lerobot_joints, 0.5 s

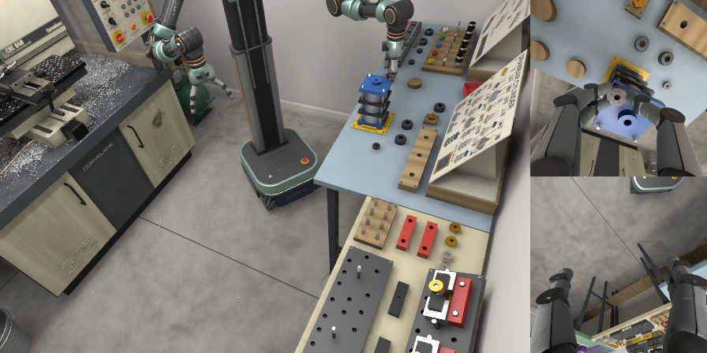R joints 7 41 118 46 -110 -70, 438 -362 1097, 12 2 -99, 0 100 2, 126, tips 0 -75 146, 12 74 147, -12 74 147. L joints 43 6 63 4 -106 147, 622 286 1048, -1 0 -100, 87 -50 -1, 17, tips 0 18 144, 12 -16 146, -12 -17 145. Torso joints 892. Base. Camera 1553 -525 1866, -65 17 -74, 41 90 -15
{"right_j1.pos": 6.6, "right_j2.pos": 41.0, "right_j3.pos": 118.4, "right_j4.pos": 45.9, "right_j5.pos": -110.4, "right_j6.pos": -70.0, "right_grip.pos": 100, "right_thumb_x.pos": 0.0, "right_thumb_y.pos": -74.9, "right_thumb_z.pos": 145.6, "right_index_x.pos": 11.5, "right_index_y.pos": 73.6, "right_index_z.pos": 146.7, "right_middle_x.pos": -11.5, "right_middle_y.pos": 73.6, "right_middle_z.pos": 146.7, "left_j1.pos": 42.6, "left_j2.pos": 5.6, "left_j3.pos": 63.0, "left_j4.pos": 4.1, "left_j5.pos": -105.9, "left_j6.pos": 147.3, "left_grip.pos": 14, "left_thumb_x.pos": 0.0, "left_thumb_y.pos": 17.6, "left_thumb_z.pos": 144.4, "left_index_x.pos": 11.5, "left_index_y.pos": -16.5, "left_index_z.pos": 145.5, "left_middle_x.pos": -11.5, "left_middle_y.pos": -17.4, "left_middle_z.pos": 145.5, "t1.pos": 892.2, "forward.pos": 0.0, "left.pos": 0.0, "turn_left.pos": 0.0}

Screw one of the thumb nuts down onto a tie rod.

{"right_j1.pos": 6.5, "right_j2.pos": 41.1, "right_j3.pos": 118.5, "right_j4.pos": 46.0, "right_j5.pos": -110.3, "right_j6.pos": -69.9, "right_grip.pos": 100, "right_thumb_x.pos": 0.0, "right_thumb_y.pos": -74.9, "right_thumb_z.pos": 145.6, "right_index_x.pos": 11.5, "right_index_y.pos": 73.6, "right_index_z.pos": 146.8, "right_middle_x.pos": -11.5, "right_middle_y.pos": 73.6, "right_middle_z.pos": 146.8, "left_j1.pos": 42.1, "left_j2.pos": 5.6, "left_j3.pos": 64.1, "left_j4.pos": 4.3, "left_j5.pos": -106.3, "left_j6.pos": 83.2, "left_grip.pos": 2, "left_thumb_x.pos": 0.0, "left_thumb_y.pos": -3.4, "left_thumb_z.pos": 134.9, "left_index_x.pos": 11.5, "left_index_y.pos": -1.3, "left_index_z.pos": 139.4, "left_middle_x.pos": -11.5, "left_middle_y.pos": -1.3, "left_middle_z.pos": 139.2, "t1.pos": 892.3, "forward.pos": 0.0, "left.pos": 0.0, "turn_left.pos": 0.0}
